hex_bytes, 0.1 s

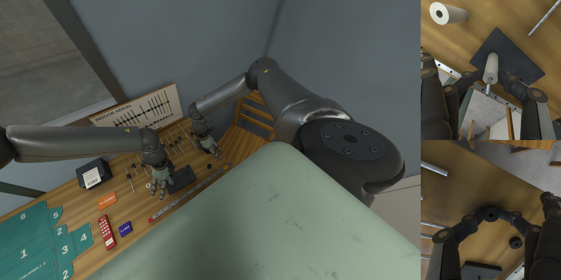R -16 740 397, 14 99 -5, 90 -14 -40, 19, tips 0 -19 144, 23 78 145, 0 18 145, -23 89 140. L -201 669 209, -2 100 -8, 40 8 91, 16, tips 0 18 145, 23 -89 140, 0 -16 147, -23 -89 140. Base. Camera 760, 0 84 54, 100 0 0

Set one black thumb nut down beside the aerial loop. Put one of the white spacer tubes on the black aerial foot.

800800800800800800F768007C080D80080080080089A840800800800800800800800800800FBE80080C80D80080680E8007D981A80080680E800800800
